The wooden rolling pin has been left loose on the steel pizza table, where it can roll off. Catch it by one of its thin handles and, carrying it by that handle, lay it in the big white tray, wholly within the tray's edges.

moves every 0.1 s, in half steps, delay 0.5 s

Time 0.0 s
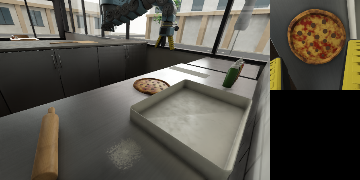C527 R551531464500600500570500428092e502471492

hold
B500503499
B500511496
B500521491
B500532486
B500541483
B499550480
B497556477
B496561475
B496564474
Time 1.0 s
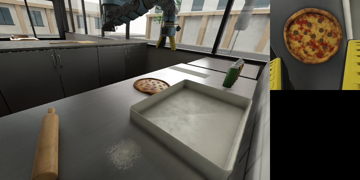C527 R552532457500600500568500427092e503471488

B494565473
B492565472
B492563473
B491558476
B490552478
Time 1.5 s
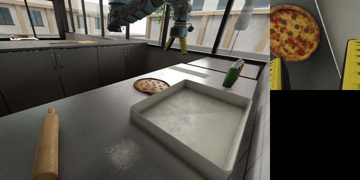C527 R561532429500600500562500422092e514471465

B491546481
B492538484
B494528488
B496518492
B498508496
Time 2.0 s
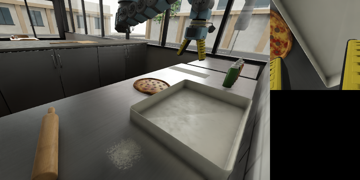C527 R570531397500600500554500416092e527471437

hold
hold
hold
hold
R490502490499494498500
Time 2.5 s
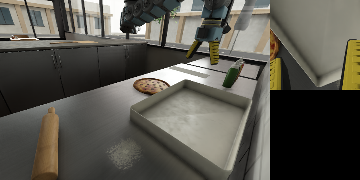C527 R574531382500600500550500413092e533471423

R479504478498486494500
R464508464497480490500
R452512458496474488495
R442514453493470487500
R436514450492468489496
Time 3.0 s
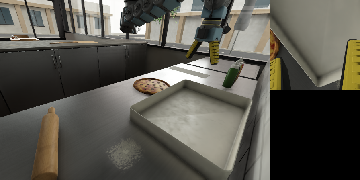C527 R573532382500600500550500413092e533471423

R430514452490468490500
R426516452489468488500
R423518455486470488500
R420516454483470490496
R414516456483470493500
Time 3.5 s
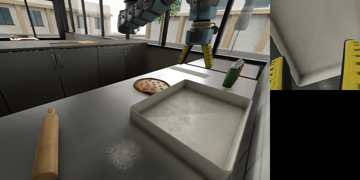C527 R561534371510599497568491428085e522476418

R411518459483472493497
R407518464481472494500
R406518469480472497500
R404520470479474498500e420506516
R404520473477476499496
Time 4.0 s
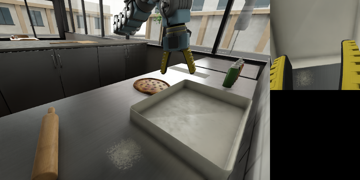C527 R540539358521597490585476453081e502484415

R399518480478478501500
R403520486480480502497
R400520488479480505500
R398520492479480505500
R400522496480482507500
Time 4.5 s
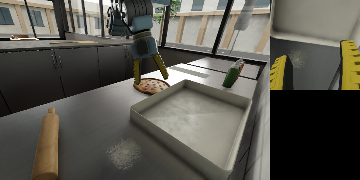C527 R511544348529593478593467485075e477492417

R401524500479484508496
R402524504480484510500
R400524508481484511497
R401526513482484513500
R401526517482486513500
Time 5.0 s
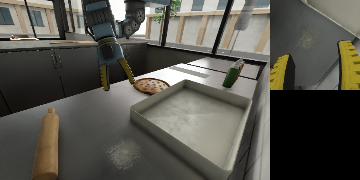C527 R486549345531589468595470508073e463499422

R402524519483488515500
R405526522485488516496
R407528528485488516500
R406528534485488516500
R407528535487488519500e459516549
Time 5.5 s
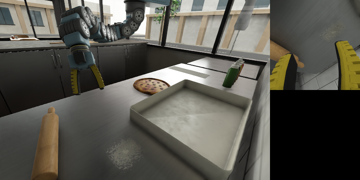C527 R458556348528586456595483527067e448508431

R411528537488488518496
R418526540490490517500
R427524538490492517500
R446518527492494513500e484522529
R465512520496496508500e502528516
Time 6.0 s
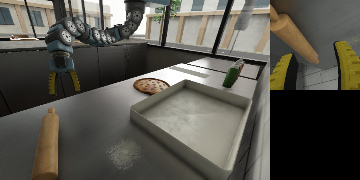C527 R432564355521582447592503540064e435516443

R484506509499500506500e508520501
hold
R502502499500500500500
R500500500
hold
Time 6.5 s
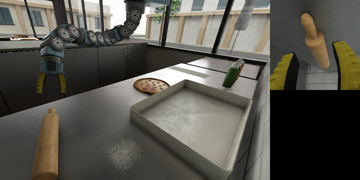C527 R412570365513580441586520547061e427522455

R500502497500500500493
R501514492e508518487
R505530484500500500484e514530478
R507550473e505528476
R507560465501500502497e497518472
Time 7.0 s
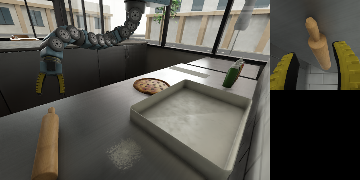C527 R411571365512580441586521547061e428523455

R506560461
R509556461
R504542472498502501500
R503528480
R500514490
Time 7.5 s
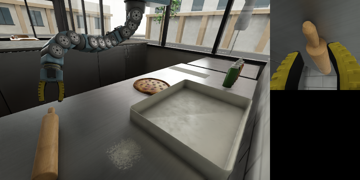C527 R412579360513580442586520547044e429528451

hold
hold
hold
R500500500500500500460
R500500500500500500460
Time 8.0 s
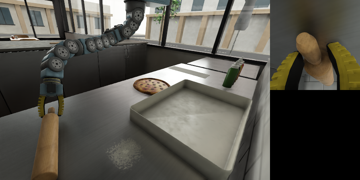C527 R414591352513580442586520547044e427530443

R500500500500500500460
R500500500500500500469
hold
hold
hold
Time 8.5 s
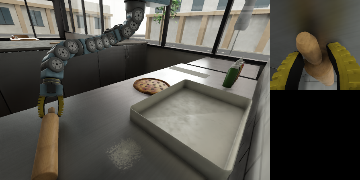C527 R414591352512580442586521547038e428530443

R500490497495498496500
R502476496488494494500
R503462493483492490500
R503456490479492488500
R505448489476490488500
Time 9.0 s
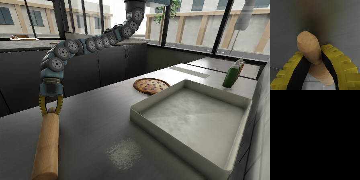C527 R414591352512580441586521547017e428530443

R507446490475488489500
R505448489471484494500
R505450489467482499500
R505452489468482503500
R505460489471480508500
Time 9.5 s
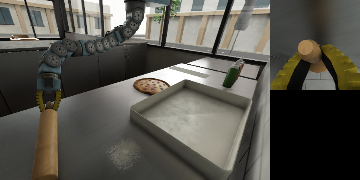C527 R414582351522570432585521549017e426534446

R503466488472478513500
R502470489476478518500
R503480493479482522500
R502490496482484526500
R503494498483484527500
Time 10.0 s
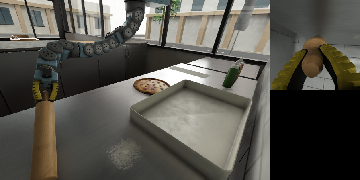C527 R416569348535550420577534554015e422538449

R499490496483484527500
R498490494484484529500
R499492496486484528500
R500492497486484528500
R502492496484482529500
